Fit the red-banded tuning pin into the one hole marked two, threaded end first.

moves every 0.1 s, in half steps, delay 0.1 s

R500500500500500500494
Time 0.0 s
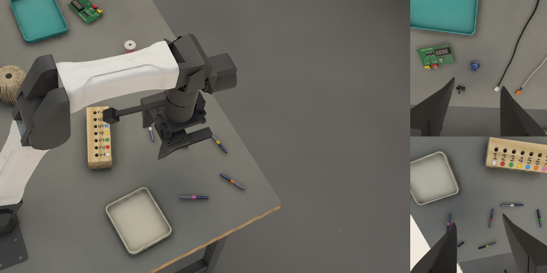C561 R501740379500600501460499592075 L441741515501600500459500591075

R504504504500502496500
R507512512500504490493
R515520519501508480500
R519526527501510472493
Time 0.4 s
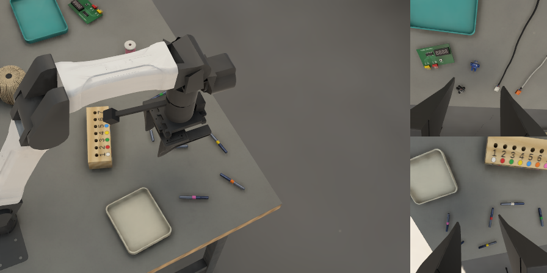C561 R502742381504600501461501592062 L441741515501600500459500591075

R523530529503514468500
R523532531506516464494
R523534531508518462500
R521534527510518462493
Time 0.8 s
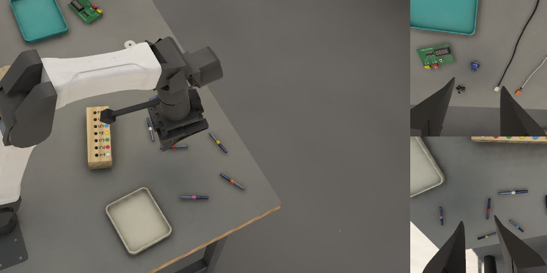C561 R506747386525597503470505595049 L441741515501600500459500591075

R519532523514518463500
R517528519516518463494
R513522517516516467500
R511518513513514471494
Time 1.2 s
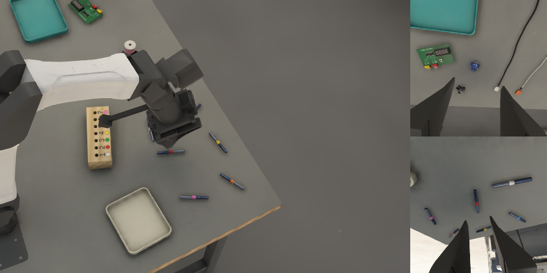C561 R509753391547588507482502598036 L441741515501600500459500591075

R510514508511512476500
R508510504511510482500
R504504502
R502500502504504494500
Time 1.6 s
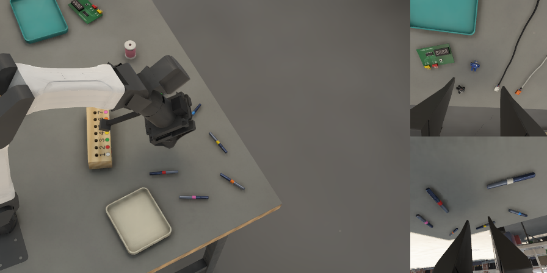C561 R511756392559580510488496599030 L441741515501600500459500591075

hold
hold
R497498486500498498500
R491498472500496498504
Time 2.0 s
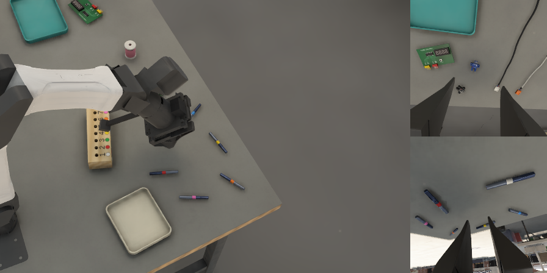C561 R511756392560579510489496599030 L441741515501600500459500591075

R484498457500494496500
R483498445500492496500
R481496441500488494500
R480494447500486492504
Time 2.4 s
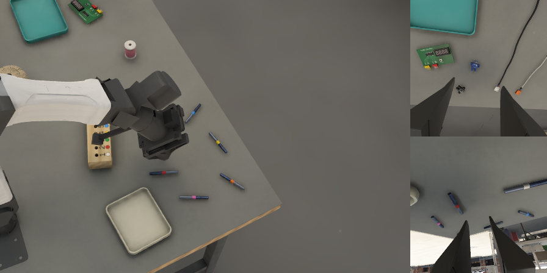C561 R508756383561579512485496599034 L441741515501600500459500591075

R486494459500486492500
R493496476500490494500
R499498488500494496500
R500498496
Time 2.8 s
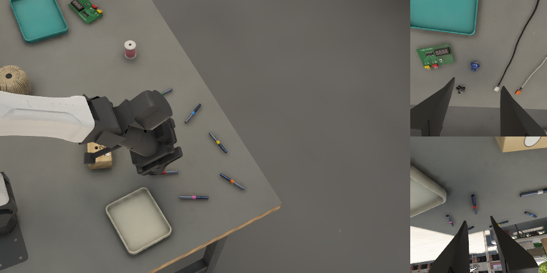C561 R505755376562576516478497598038 L441741515501600500459500591075

hold
hold
R502508500
R500518498500498500500
R500528498
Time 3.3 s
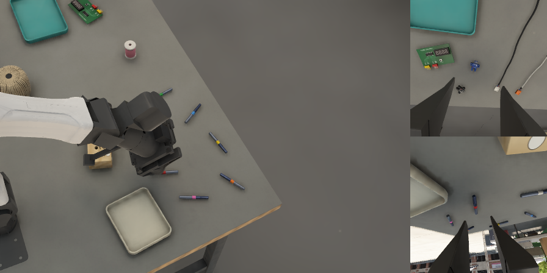C561 R505756375563576517478497597038 L441741515501600500459500591075

R498534498
R500532498500498500500
R502526498
R502520500
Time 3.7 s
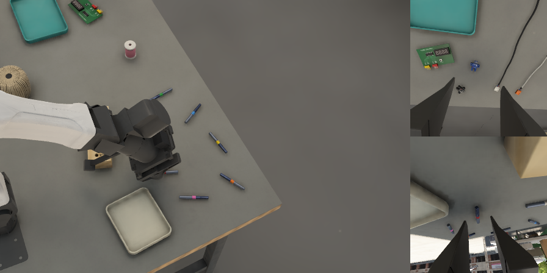C561 R505762375562576517477497597038 L441741515501600500459500591075

R500514502
R500508502
hold
hold
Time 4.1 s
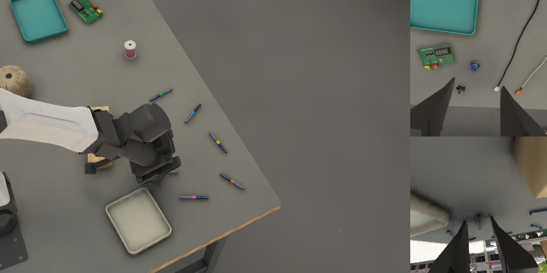C561 R505764375562576517477497597038 L441741515501600500459500591075

R500502500500498500462
hold
hold
hold
hold
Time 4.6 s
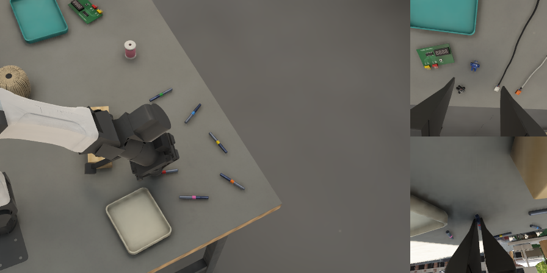C561 R505764375562576517477497597006 L441741515501600500459500591075

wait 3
R498490500496496500500
R496480502492492500500
R494476500486486499500
R494478502480478501500
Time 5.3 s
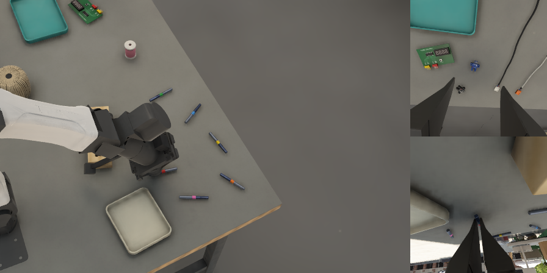C561 R504763375562577517475499597006 L441741515501600500459500591075

R492482502474474501500
R490482502470470501500
R486482501470470501500
R484480501470470501500
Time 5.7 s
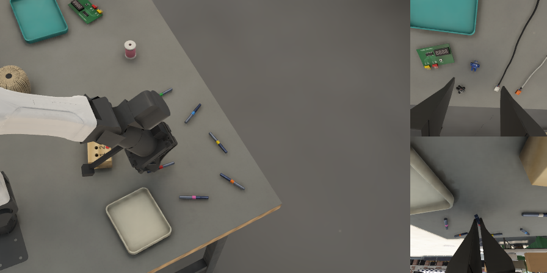C561 R503759375559580515460513591006 L441741515501600500459500591075

R484482501470470499500
R482482503470468499500
R480484503470468499500
R478482503470468499500
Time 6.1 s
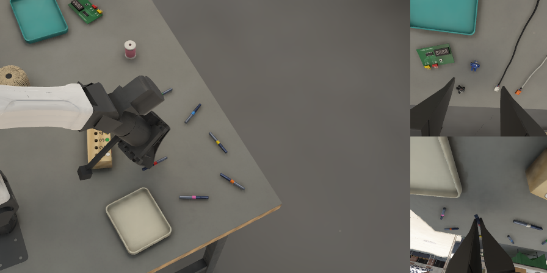C561 R499756376556582511443529577006 L441741515501600500459500591075

R478484503470468499500
R478484503470468499500
R478484503470468499500
R478484505470468497500
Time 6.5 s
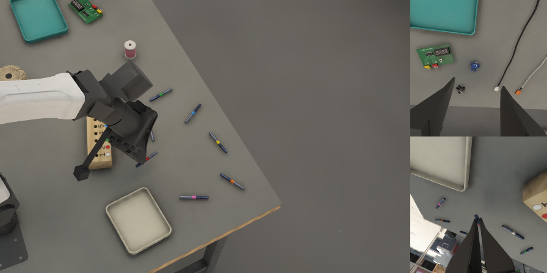C561 R495754377555583507429542557006 L441741515501600500459500591075

R478484505472468497500
R478484505470468497500
R476486503470468497500
R474488503470468497500
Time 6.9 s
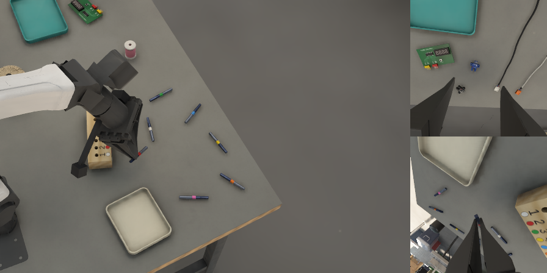C561 R490751378555583503421551533006 L441741515501600500459500591075

R474488503470466495500
R476488505470468495500
R478488503470468495500
R478488503470468495500
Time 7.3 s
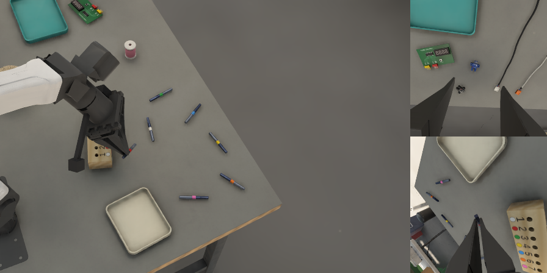C561 R485749379557582500418557506006 L441741515501600500459500591075

R476490503470466495500
R478490505472468495500
R478490505472468495500
R478490505470468493500
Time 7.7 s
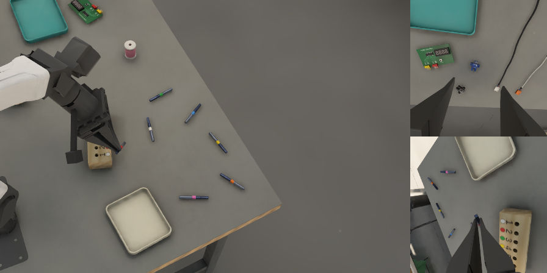C561 R481747381560580497421558479006 L441741515501600500459500591075

R480492505470468493500
R480490505470468493500
R480490505470466491500
R480492505470468491500
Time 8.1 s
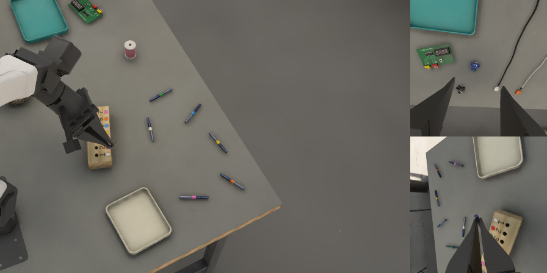C561 R476746382563577496430554454006 L441741515501600500459500591075

R482492505472468491500
R482492505470468491500
R484492505470468491500
R486492505471468489500
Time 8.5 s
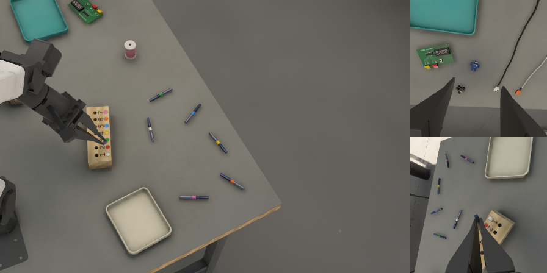C561 R472745383568573496445547431006 L441741515501600500459500591075

R488492505472468489500
R488494503472468489500
R488496503471468489500
R490496504471468487500
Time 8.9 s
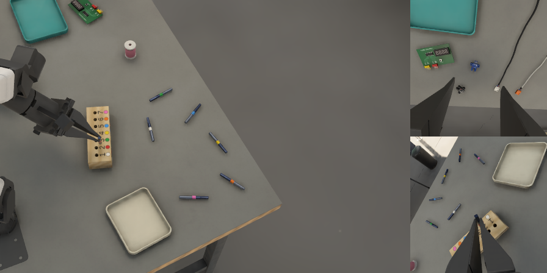C561 R469744384573569497463536414006 L441741515501600500459500591075

R492496506473468487500
R492496506473468487500
R494496506477472487500
R496496508480476489500
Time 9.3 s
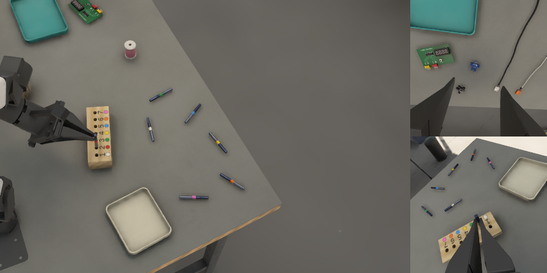C561 R467745384578563500483521404006 L441741515501600500459500591075

R498500508486482491500
R498504506490486494500
hold
R500498502498496496500
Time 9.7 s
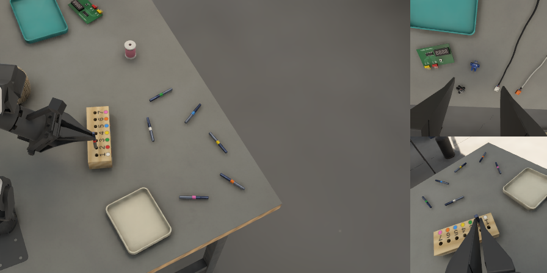C561 R466745385580559504496511401006 L441741515501600500459500591075

hold
hold
R502500506
R502502508502500498500
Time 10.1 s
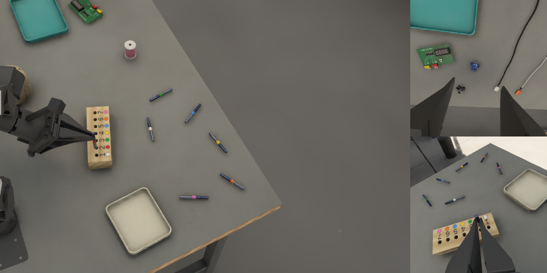C561 R465745385581559504497511401006 L441741515501600500459500591075

R502502508
R502502504
hold
hold
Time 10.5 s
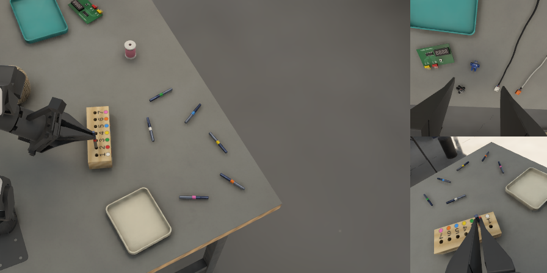C561 R466746386581559505497512401006 L441741515501600500459500591075

hold
R502504502
R502508502502498500500
R500508500
R500508500
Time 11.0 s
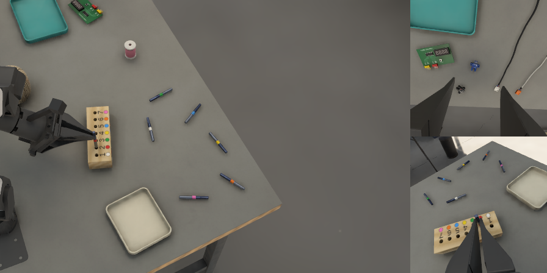C561 R466747386581559506498512401006 L441741515501600500459500591075

R500508500500500500500
R500508502
hold
hold
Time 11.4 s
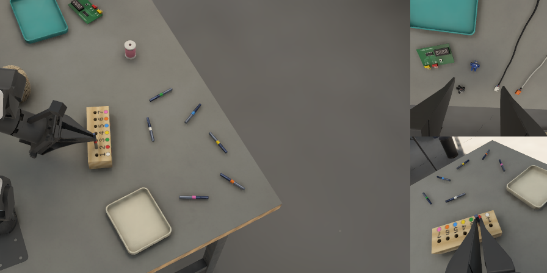C561 R466748386581558505498512401006 L441741515501600500459500591075

hold
R500506500
R500512500
R500516502
R500518502
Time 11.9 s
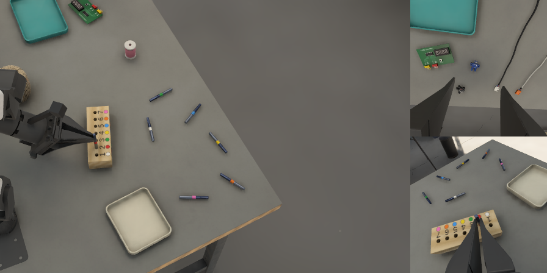C561 R466749386581558505498512401006 L441741515501600500459500591075

R500520502
R500520502
R500518502
R500514502
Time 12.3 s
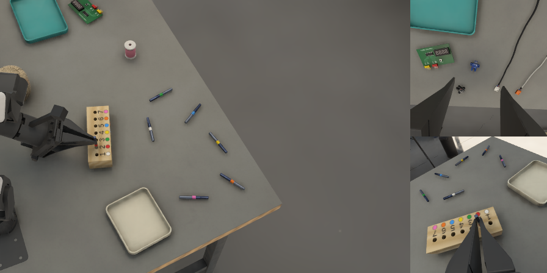C561 R466753386581558505498512401006 L441741515501600500459500591075

R500510500
R500508500
hold
hold
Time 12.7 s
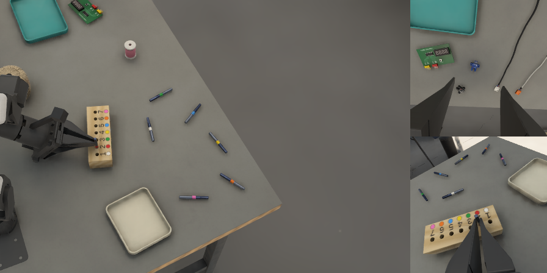C561 R466754386582558506498513401006 L441741515501600500459500591075

hold
R500506500500500504515
hold
R498506500
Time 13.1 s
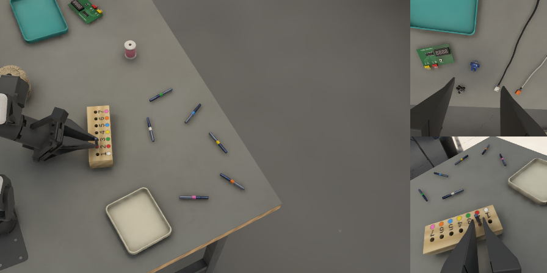C561 R466754386581558506498513401021 L441741515501600500459500591075

hold
R494500500
R486492499
R476478497500500502505
R466464496
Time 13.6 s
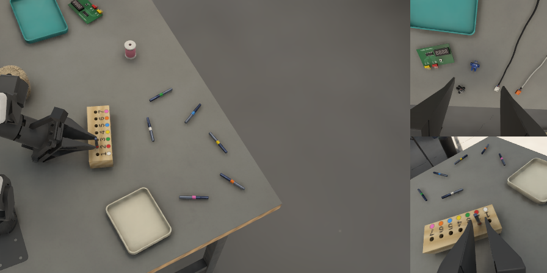C561 R465754386581558506498513401021 L441741515501600500459500591075

R460448494500500500507
R458436494
R462432494500502500506
R468440495500502500500
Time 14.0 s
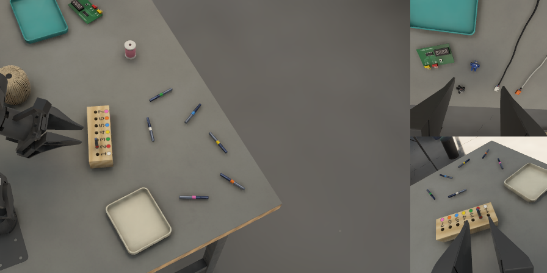C561 R458745386581559506498513401032 L441741515501600500459500591075

R478458493
R488478493
hold
hold
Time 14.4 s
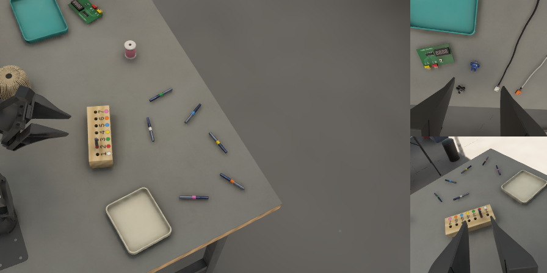C561 R453737385581559506498512401038 L441741515501600500459500591075

hold
hold
hold
hold
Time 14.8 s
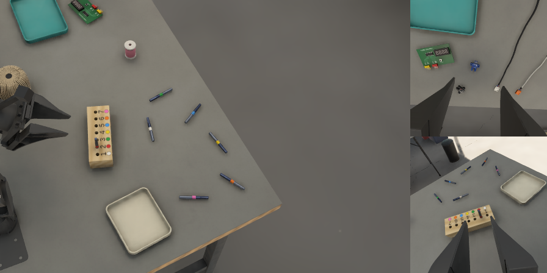C561 R453737385581559506498512401038 L441741515501600500459500591075

hold
hold
hold
hold
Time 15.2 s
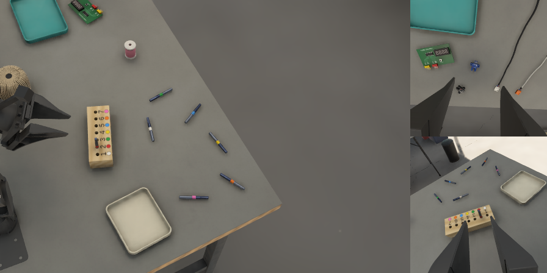C561 R453737385581559506498512401038 L441741515501600500459500591075

hold
hold
hold
hold
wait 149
done
